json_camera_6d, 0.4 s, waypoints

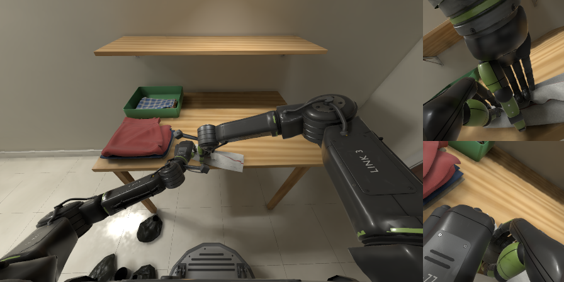R -41 70 642, -14 77 62, 11 -62 78, 42, tips 15 18 125, 21 75 125, 4 76 125, -13 76 122, -27 78 109. L -84 54 662, 14 24 96, 2 97 -24, 0, tips 16 -43 125, 24 -54 127, 3 -45 125, -13 -47 122, -28 -49 110. Base. Head 0 46. Camera 532, 0 -70 -72
{"right": {"position": [-0.041, 0.070, 0.642], "rotation": [-0.985, -0.174, -0.004, 0.105, -0.615, 0.781], "gripper": 0.042, "thumb": [0.015, 0.018, 0.125], "index": [0.021, 0.075, 0.125], "middle": [0.004, 0.076, 0.125], "ring": [-0.013, 0.076, 0.122], "little": [-0.027, 0.078, 0.109]}, "left": {"position": [-0.084, 0.054, 0.662], "rotation": [0.989, -0.059, -0.135, 0.025, 0.969, -0.244], "gripper": 0.000, "thumb": [0.016, -0.043, 0.125], "index": [0.024, -0.054, 0.127], "middle": [0.003, -0.045, 0.125], "ring": [-0.013, -0.047, 0.122], "little": [-0.028, -0.049, 0.110]}, "base": [0.000, 0.000, 0.000], "head": [-0.001, 0.800]}

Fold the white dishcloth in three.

{"right": {"position": [-0.041, 0.071, 0.643], "rotation": [-0.985, -0.174, -0.005, 0.105, -0.614, 0.783], "gripper": 0.043, "thumb": [0.015, 0.018, 0.124], "index": [0.021, 0.075, 0.125], "middle": [0.005, 0.076, 0.126], "ring": [-0.013, 0.076, 0.121], "little": [-0.027, 0.078, 0.109]}, "left": {"position": [-0.084, 0.049, 0.667], "rotation": [0.989, -0.060, -0.134, 0.025, 0.969, -0.244], "gripper": 0.000, "thumb": [0.019, -0.072, 0.110], "index": [0.019, -0.036, 0.119], "middle": [0.005, -0.039, 0.121], "ring": [-0.013, -0.048, 0.121], "little": [-0.028, -0.049, 0.109]}, "base": [0.000, 0.000, 0.000], "head": [-0.001, 0.801]}
